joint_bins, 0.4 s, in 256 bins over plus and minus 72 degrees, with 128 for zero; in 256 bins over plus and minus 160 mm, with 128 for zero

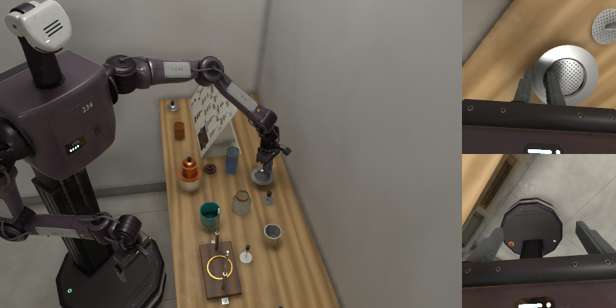R joints -9 5 -25 114 3 -104 23, 364 -90 101, 0 0 -100, 0 -100 0, 110. L joints 78 58 -124 51 -40 21 90, 497 574 47, 14 -2 -99, -10 -99 0, 19. Torso joints 822. Base. Camera 868 -423 1211, -34 61 -72, 83 55 6

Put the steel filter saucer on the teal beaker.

128 128 128 128 128 128 128 255 131 130 128 131 126 127 127 34 128 128 128 128
